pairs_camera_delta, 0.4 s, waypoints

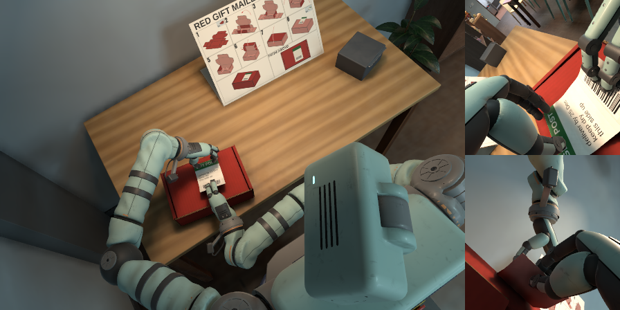R -61 92 990, -25 -50 82, -28 -78 -56, 0, tips 13 37 103, 17 45 105, 3 45 104. L -79 22 1029, 11 43 90, -90 42 -9, 33, tips 13 -16 104, 18 -62 105, 3 -62 105. Base. Camera 1811, -12 -42 -90

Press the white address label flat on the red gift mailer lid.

R: position x=+0 y=+0 z=+0 thumb thumb_x=+1 thumb_y=+13 thumb_z=-5 index index_x=-1 index_y=-10 index_z=-5 middle middle_x=+1 middle_y=-6 middle_z=-3 | L: position x=+2 y=+6 z=+12 grip=-1 thumb thumb_x=+0 thumb_y=+0 thumb_z=+0 index index_x=+0 index_y=+0 index_z=+0 middle middle_x=+0 middle_y=+1 middle_z=+0 | base forward=+0 left=+0 turn_left=+0.0
